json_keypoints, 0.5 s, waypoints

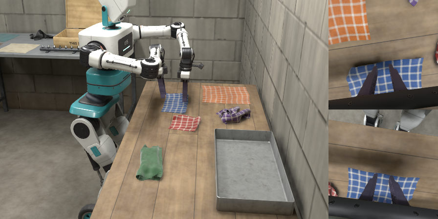R 338 55 51, 16 3 -99, -18 98 0, 37. L 457 75 34, -1 0 -100, 18 -98 0, 36. Base. Camera 914 -1910 876, -25 88 -41, 96 28 0
{"right": {"points": [318.9, 51.6, 169.2, 342.7, 27.0, 50.8, 332.6, 82.7, 50.7]}, "left": {"points": [458.2, 74.7, 154.1, 461.9, 47.3, 34.1, 451.9, 102.1, 34.2]}, "base": [0.0, 0.0, 0.000]}

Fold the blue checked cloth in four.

{"right": {"points": [316.4, 53.0, 161.2, 340.4, 28.4, 42.8, 330.0, 84.0, 42.7]}, "left": {"points": [452.6, 73.1, 132.1, 456.1, 45.6, 12.1, 446.1, 100.5, 12.2]}}
